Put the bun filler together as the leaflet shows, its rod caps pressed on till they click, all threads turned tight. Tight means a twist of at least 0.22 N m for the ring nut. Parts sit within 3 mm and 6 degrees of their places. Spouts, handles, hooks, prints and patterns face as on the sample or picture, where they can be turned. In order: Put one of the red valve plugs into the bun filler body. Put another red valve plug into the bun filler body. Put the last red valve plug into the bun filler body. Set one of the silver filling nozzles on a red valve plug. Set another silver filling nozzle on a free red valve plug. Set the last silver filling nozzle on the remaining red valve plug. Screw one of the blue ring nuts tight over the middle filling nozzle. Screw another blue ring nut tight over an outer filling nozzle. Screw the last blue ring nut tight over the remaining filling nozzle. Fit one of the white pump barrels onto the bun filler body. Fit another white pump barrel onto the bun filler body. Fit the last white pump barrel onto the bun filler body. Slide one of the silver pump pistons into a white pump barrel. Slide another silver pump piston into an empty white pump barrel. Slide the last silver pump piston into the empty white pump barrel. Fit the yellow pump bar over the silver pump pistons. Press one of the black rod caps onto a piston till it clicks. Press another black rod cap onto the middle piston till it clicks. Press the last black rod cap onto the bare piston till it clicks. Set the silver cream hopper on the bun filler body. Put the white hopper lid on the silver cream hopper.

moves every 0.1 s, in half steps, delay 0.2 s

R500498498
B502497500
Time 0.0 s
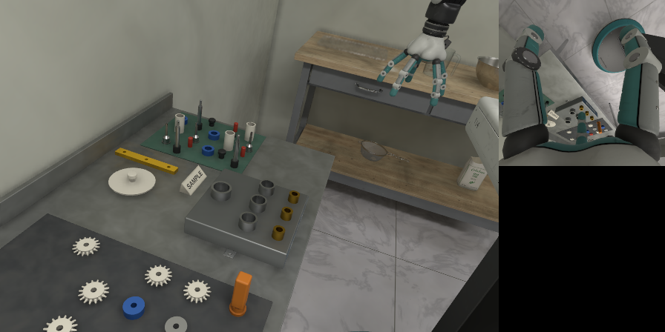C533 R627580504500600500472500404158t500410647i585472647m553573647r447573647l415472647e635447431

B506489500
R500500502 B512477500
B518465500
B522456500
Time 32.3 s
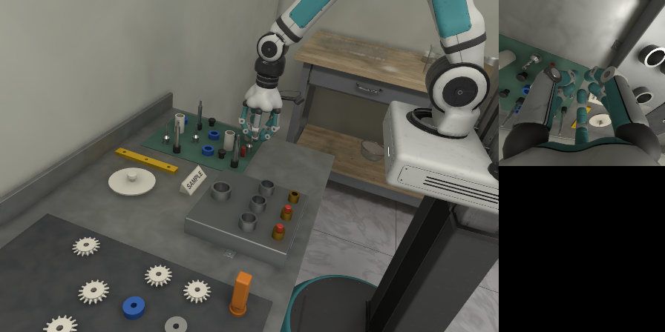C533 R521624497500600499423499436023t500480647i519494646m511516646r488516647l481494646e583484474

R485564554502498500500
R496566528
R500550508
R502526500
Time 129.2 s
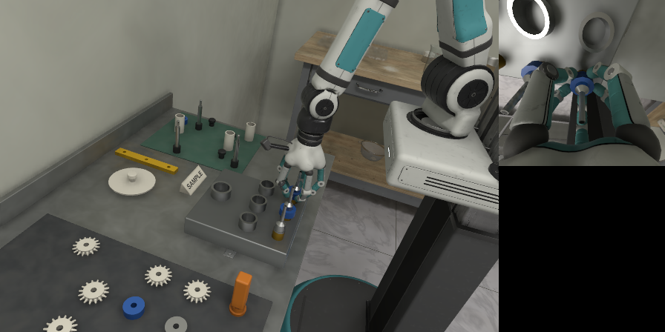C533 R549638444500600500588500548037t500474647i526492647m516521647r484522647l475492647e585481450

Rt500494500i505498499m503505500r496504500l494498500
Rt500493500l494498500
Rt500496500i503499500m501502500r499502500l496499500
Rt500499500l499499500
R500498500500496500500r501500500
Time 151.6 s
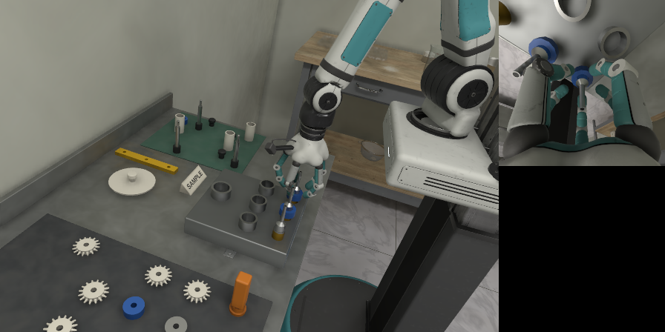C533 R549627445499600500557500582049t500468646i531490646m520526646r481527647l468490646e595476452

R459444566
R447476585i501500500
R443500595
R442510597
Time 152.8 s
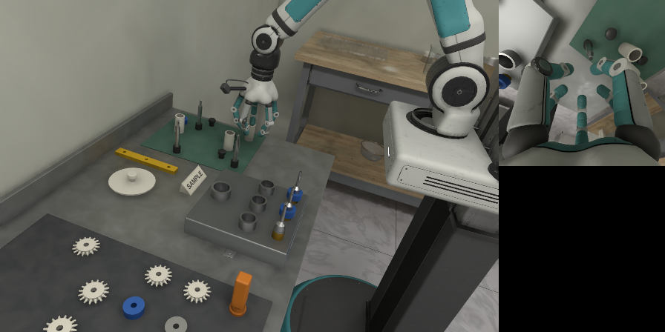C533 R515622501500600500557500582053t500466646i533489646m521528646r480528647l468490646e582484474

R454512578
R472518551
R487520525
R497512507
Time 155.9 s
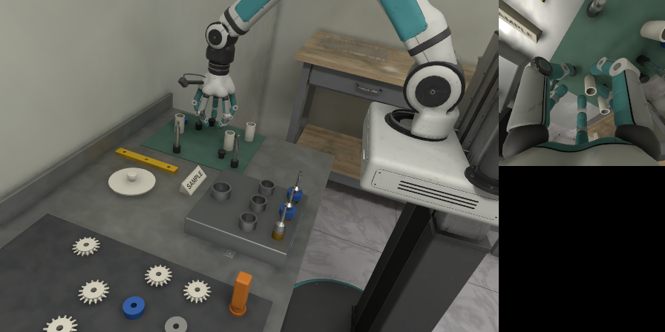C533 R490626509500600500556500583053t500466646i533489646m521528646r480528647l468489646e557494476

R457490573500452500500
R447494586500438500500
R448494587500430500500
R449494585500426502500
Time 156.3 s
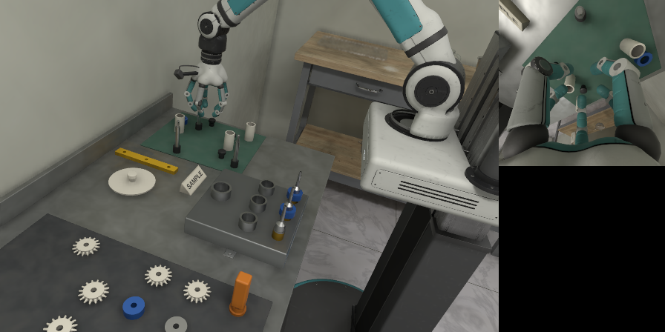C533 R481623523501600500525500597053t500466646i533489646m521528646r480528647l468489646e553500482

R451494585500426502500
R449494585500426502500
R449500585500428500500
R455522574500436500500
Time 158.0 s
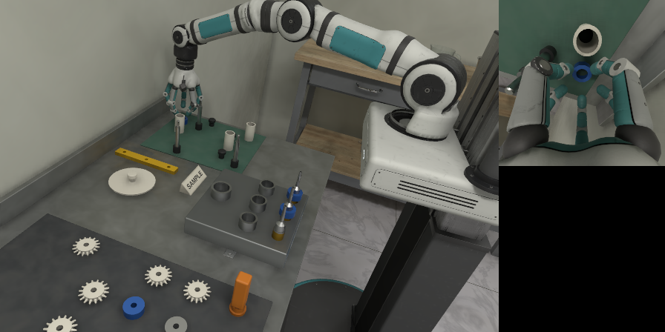C533 R461645555500600500434500575053t500466646i533489646m521528646r480528647l468489646e539546500

R502536500500500502500
R502530500
R502520500
R502510498
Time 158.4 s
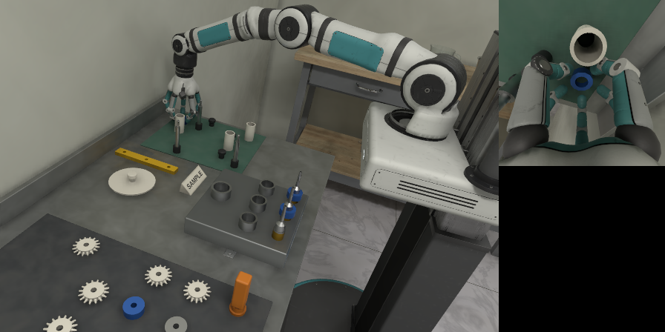C533 R461652555500600500434500575053t500466646i533489646m521528646r480528647l468489646e539551500

hold
R502498500
Rt500502500i498501500m499499500r502497500l502501500
Rt500504500i496501500m498497500r503495500l504501500
Rl504501500
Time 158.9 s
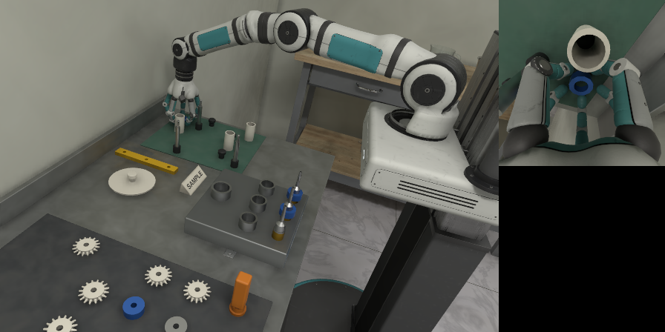C533 R461653555500600500434500575051t500467646i532490646m520528646r481527647l468490646e539552500

Rt500504500i496501500m498497500r503495499l505501500
Rt500504500i496502500m498497500r503496499l504502500
Rt500504500i496502500m498497500r503496500l504502500
Rt500504500i496502500m498497500r503497500l505502500
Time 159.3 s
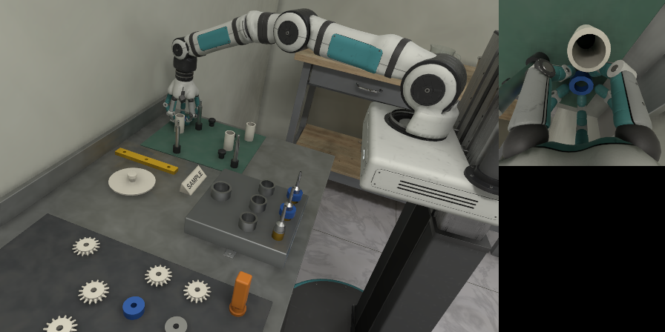C533 R461653555500600500434500575042t500471646i528491646m518525646r484522646l473491647e539552500

Rt500502500i496501500m498497500r503497500l505501500
Rt500499500i500499500m498497501r499500500l500499500
Rm497497501
Rm497496500l500500499
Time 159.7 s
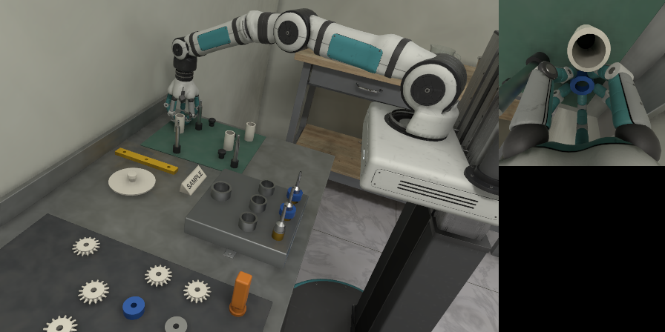C533 R461653555500600500434500575037t500473647i526492647m516522647r486521647l475492647e539552500

Rt500503499i496502498m498497498r503496498l505502498
Rt500511495i485506493m491488492r510487492l517506492
Rt500519491i475509486m485480485r516479485l526509485
Rt500521489i471509483m483477483r517476483l530509482
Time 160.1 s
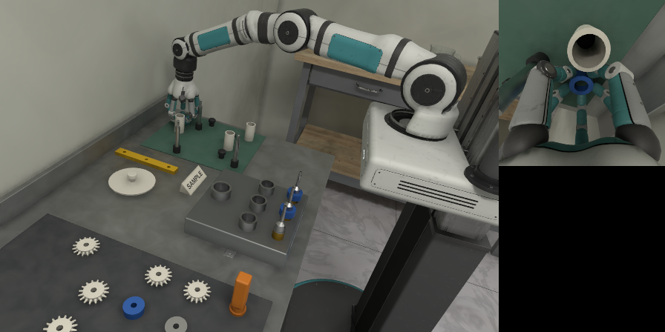C533 R461653555500600500434500575034t500473646i525492646m514520646r486519646l476492647e539552500

Ri472509483
Rm484477483
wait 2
R502476498
R503452497
R502422500
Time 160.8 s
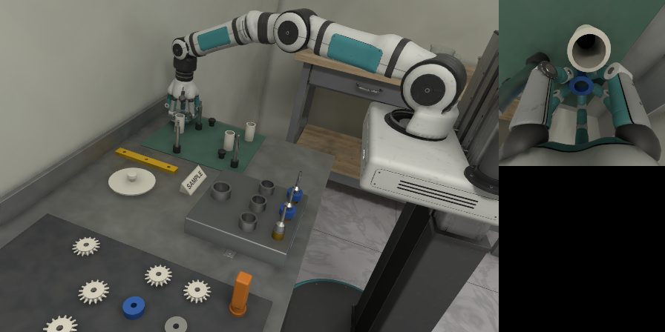C533 R461653555500600500434500575032t500474646i524492646m514519646r487518646l477493646e539551500

R505404497500496500500
R511394483500480500500
R519400465500464500500
R532422442500452498500i473510483m485477484l529507482
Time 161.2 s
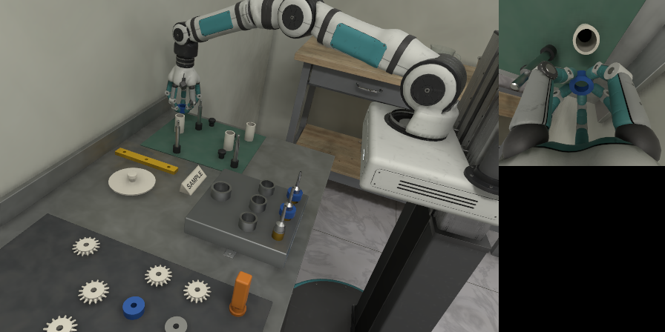C533 R462633553499600500429499571032t500474646i524492646m514519646r487518646l477493646e541535498

R542448421500446498500
R549468409500440500500
R552478404500434500500
R553484400500430498500
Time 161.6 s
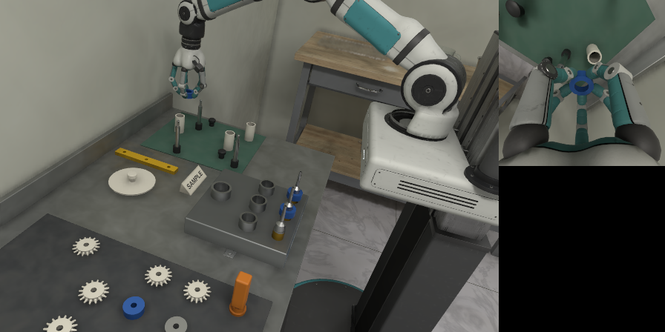C533 R470621538499600501407499538032t500474646i524492646m514519646r487518646l477493646e547512490

R552484402500426498500
R553484406498424498500
R551486409498424498500
R548486411500424498500
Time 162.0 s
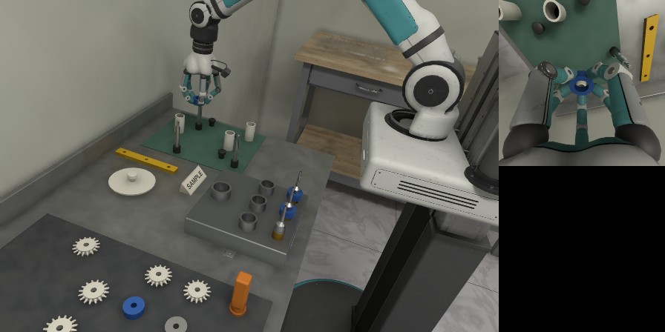C533 R479618520499600501400499491032t500474646i524492646m514519646r487518646l477493646e555496479

R546486414500424500500
R547486416500424500500
R545486418500424498500m485478484r515477483l529506482
R544486421500424498500
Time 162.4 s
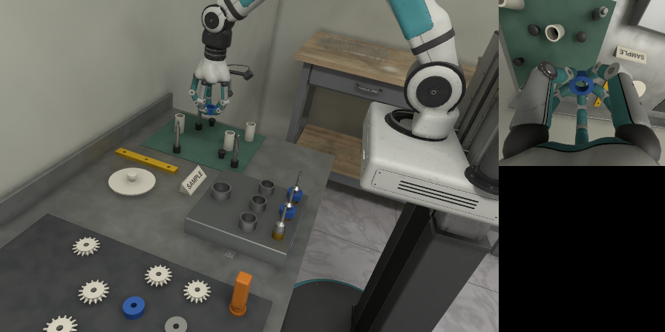C533 R491615498499600501425500433032t500474646i524492646m514519646r487518646l477493646e563486469

R544486421498424498500
R546486420498424500500
R546486420500424500500
R546486420500424498500
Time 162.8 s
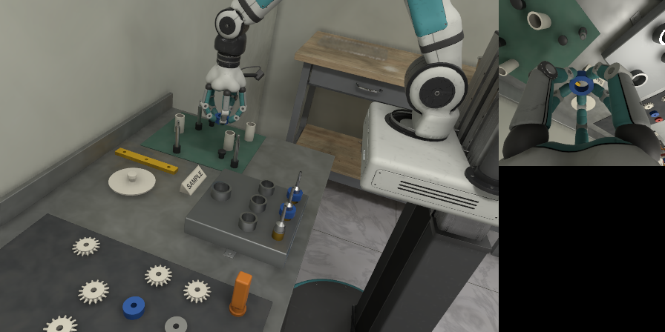C533 R500613481499600500473500404032t500474646i524492646m514519646r486518645l477492646e572480460

R543486419500424498500
R545486418498424500500
R547486418498424500500
R549486415500424498500
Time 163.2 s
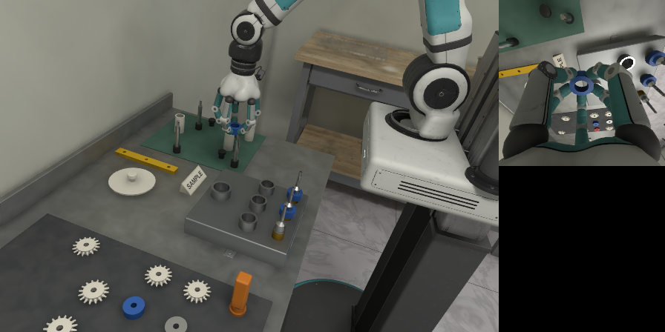C533 R509610463500600501530501405032t500474646i524492646m514519646r486518645l477492646e581475453

R548486413500424498500
R550486411498424498500t500521489m486478485
R551484409498424500500
R553484406498426500500
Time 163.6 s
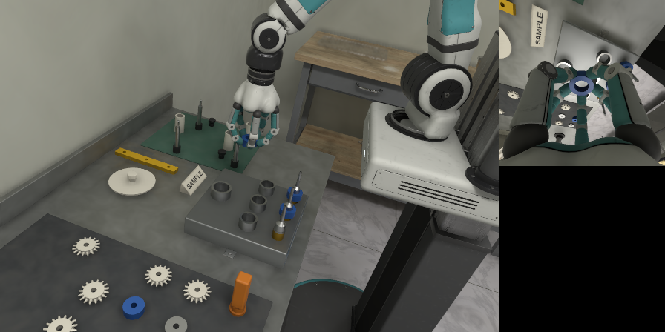C533 R519607443500600501577501436032t500474646i524492646m514519646r486518645l477492646e591472448

R554484404498430498500
R554492402498436498500
R550502405498440498500
R542528423498448498500
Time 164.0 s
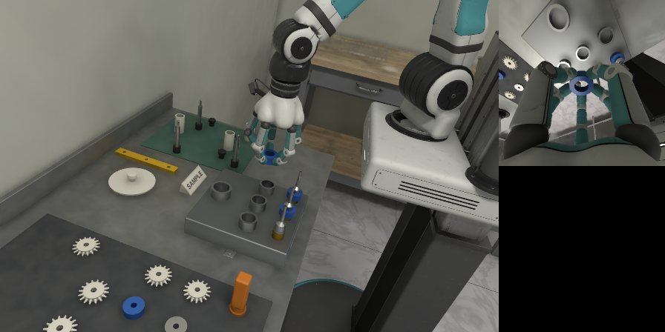C533 R530605422500600501599500484032t500474646i524492646m514519646r486518645l477492646e599471446

R531554444498458498500
R518560469498472500500
R506550488498484500500
R502542500
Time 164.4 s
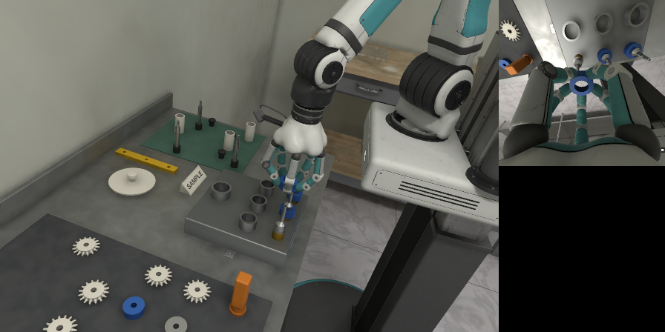C533 R537612410500600501599500514032t500474646i524492646m514519646r486518645l477492646e594472440

R500540502
R500540502500500500500
R500540502m487477485
R500536502
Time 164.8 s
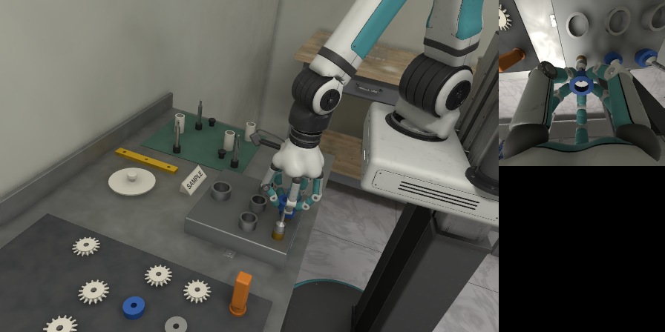C533 R537622409500600500598500519032t500474646i524492646m514519646r486518645l477492646e585475435

R502532502
R502518502
hold
hold
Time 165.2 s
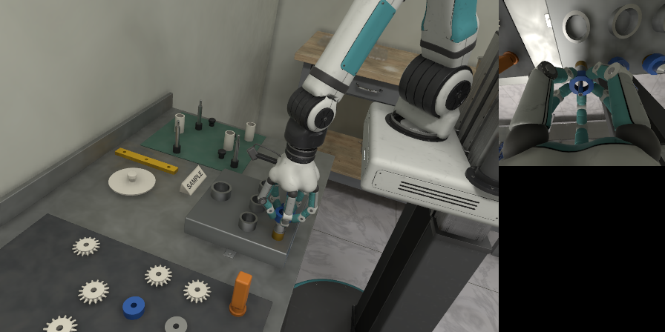C533 R537630409500600500598500519032t500474646i524492646m514519646r486518645l477492646e579478432

hold
hold
R500500502
hold
hold
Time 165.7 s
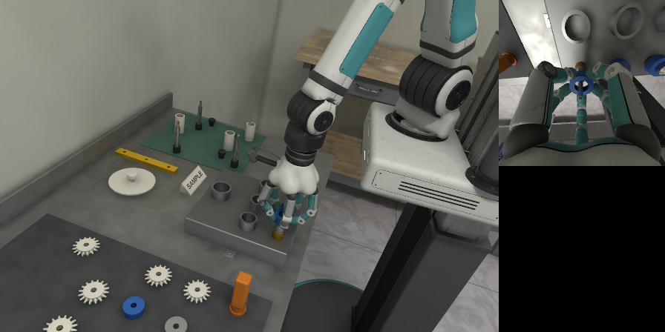C533 R537630409500600500598500519032t500474646i524492646m514519646r486518645l477492646e579478432

Rt500521488i472510482m487478486r516478484l529506482
hold
hold
R502500502
R502504502499500504500
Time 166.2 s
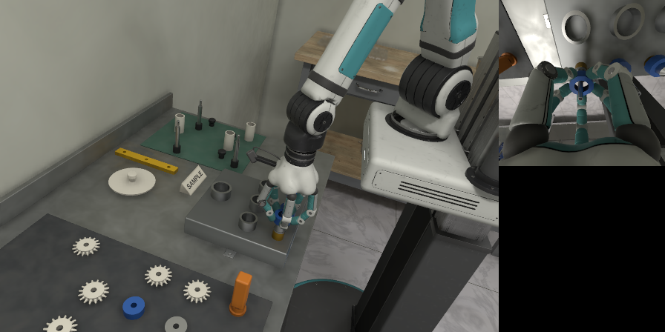C533 R537630409500600500598500519032t500474646i524492646m514519646r487518646l477492646e579478432

R502508502497500505500
R502510502
R500510502
R502510502
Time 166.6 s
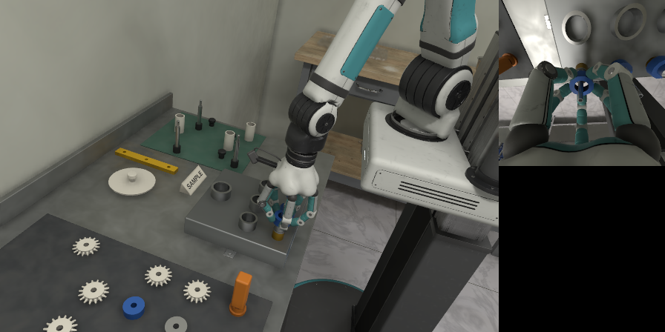C533 R537632409498600499598502519032t500474646i524492646m514519646r487518646l477492646e578478432

R502510502
R502510502
R500508502
R500508502
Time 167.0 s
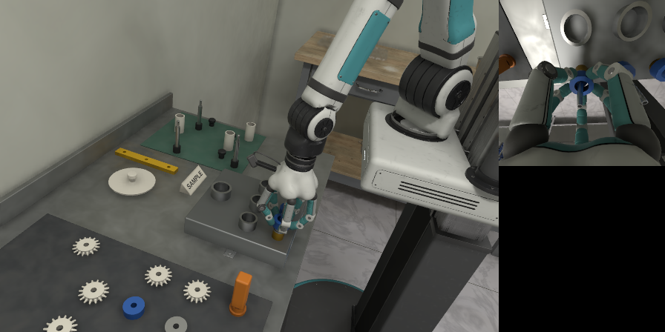C533 R537634409498600499598502519032t500474646i524492646m514519646r487518646l477492646e576479430

R502510502
R502510502
R502510500
R500510502
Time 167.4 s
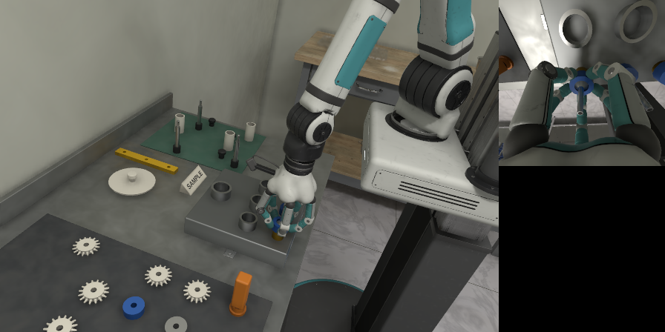C533 R537637409498600499598502519032t500474646i524492646m514519646r487518646l477492646e574481429

R502496502
hold
hold
hold
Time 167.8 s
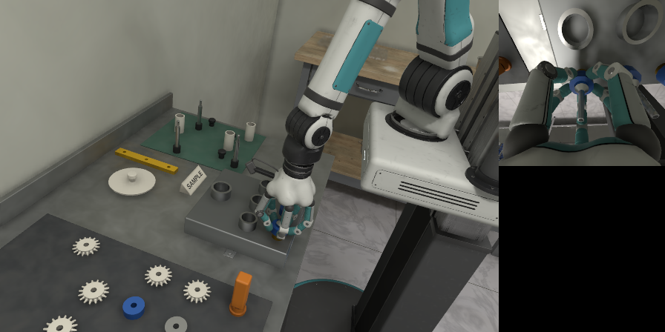C533 R537638409498600499598502519032t500474646i524492646m514519646r487518646l477492646e573481429

hold
hold
R500486502r515477484l529505483
R500474502
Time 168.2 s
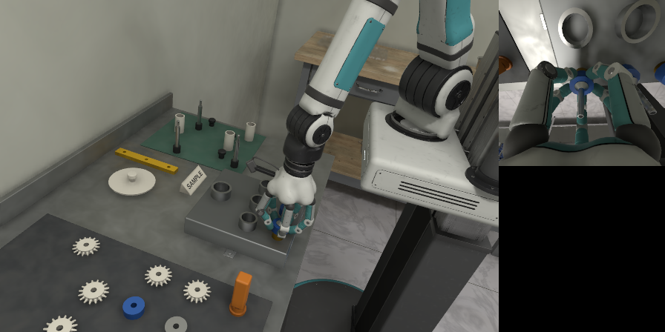C533 R537637409498600499598502519032t500475646i524492646m514519646r487519646l477493646e574481429

R502470502
R502472502
R502482502
hold
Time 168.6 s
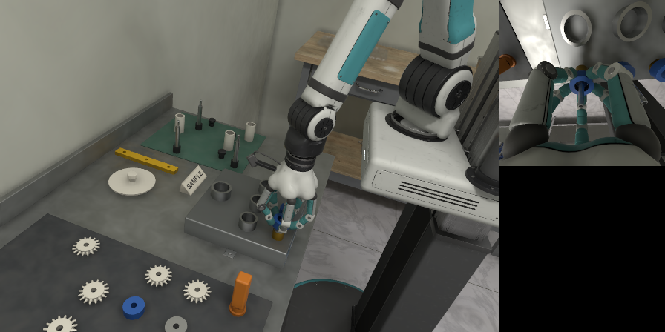C533 R537632409498600499598502519032t500474646i524492646m514519646r487518646l477492646e579478432

hold
hold
R500500500
R500504500
R500506500
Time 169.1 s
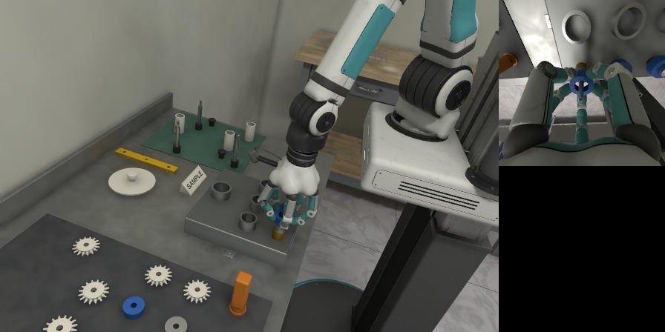C533 R537631409498600499598502519032t500474646i524492646m514519646r487518646l477492646e579477432

R500508502
R500510502
R500510502
R502510502
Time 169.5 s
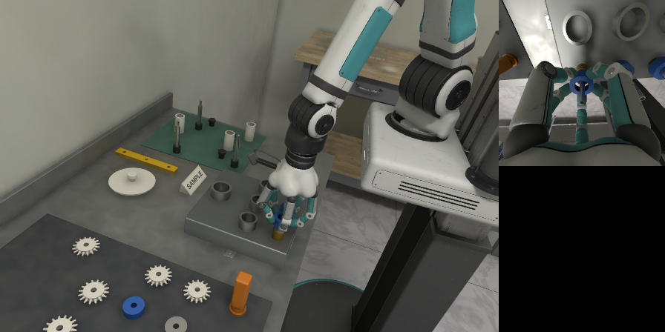C533 R537632409498600499598502519032t500474646i524492646m514519646r487518646l477492646e577479431

R502508502
R502508502
R500510502
R500510502i471511481m487478486
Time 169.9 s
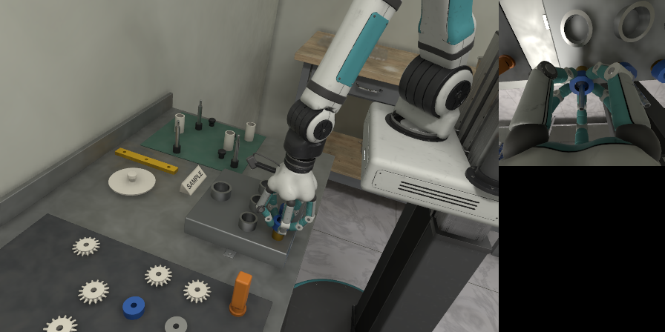C533 R537635409498600499598502519032t500474646i524492646m514519646r487518646l477492646e575480430

R500510502
R502510502
R502510502
R502506502
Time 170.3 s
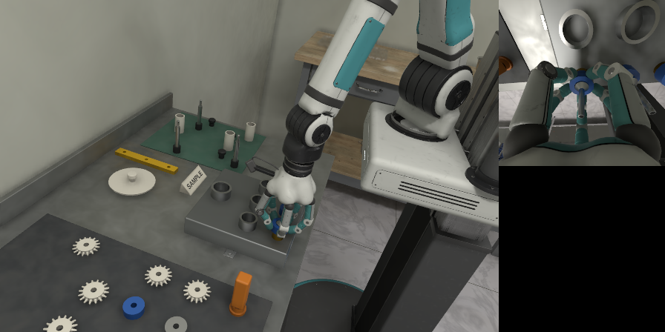C533 R537637409498600499598502519032t500475646i524492646m514519646r487518646l477492646e573481429

R502498502
hold
hold
hold
hold
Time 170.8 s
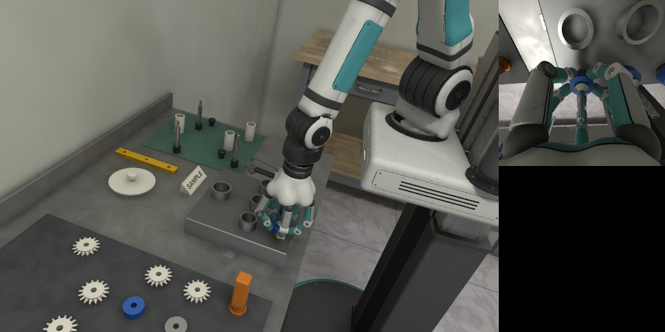C533 R537638409498600499598502519032t500474646i524492646m514519646r487518646l477492646e573481429

hold
R502500502500528500500
R500500500500560500500
R500500500498584500500
R500500500498598500500
R500500500498604498500
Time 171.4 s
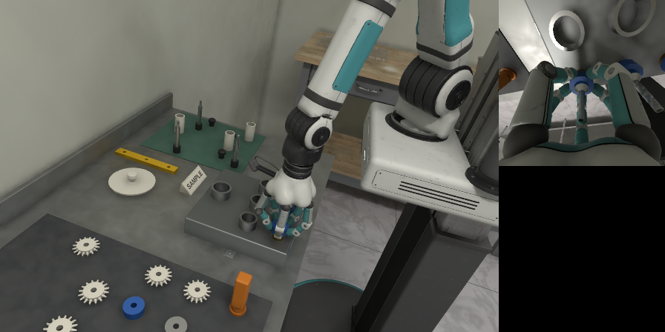C533 R537638409498600500600502490032t500475646i524492646m514519646r487518646l477492646e573481428

R500500500498606498500
R500500502498606500500
R500500502500606500500
R500500502500606498500
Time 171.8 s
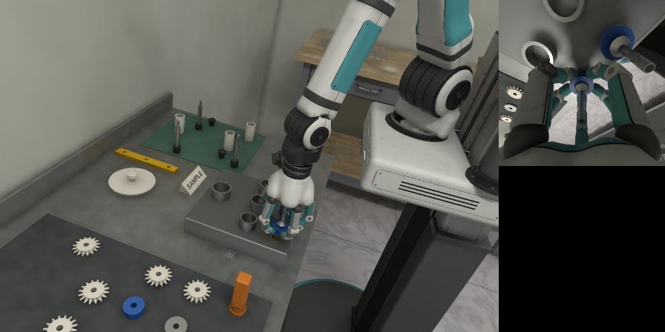C533 R537638409499600499564500424032t500475645i524492646m514519646r487518646l477492646e573481428

R498500502498606498500i471510481m488479487r514477483
R500500502498606500500
R500500502500606500500
R500500502500606500500
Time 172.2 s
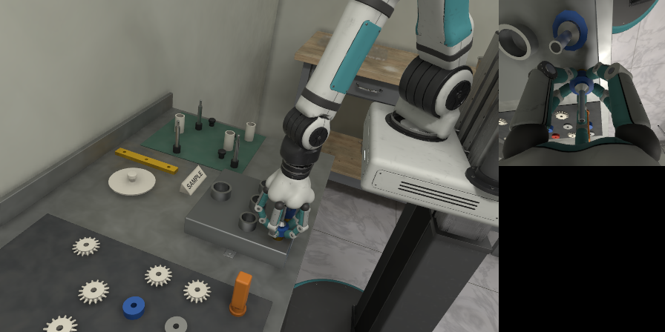C533 R536638409499600499491499400032t500475645i524492646m514519646r486519646l477492646e572482428

R501500504500606500500
R501500504500606500500
R501500504498606500500
R501500504498606500500
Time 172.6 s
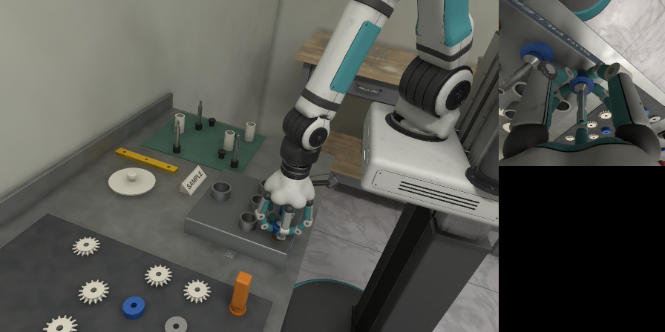C533 R536638409499600500423500436032t500475645i524492646m514519646r486518646l477492646e572482428

R501500504500606500500
R503500503500606500500
R503500503500606500500
R503500503498606500500
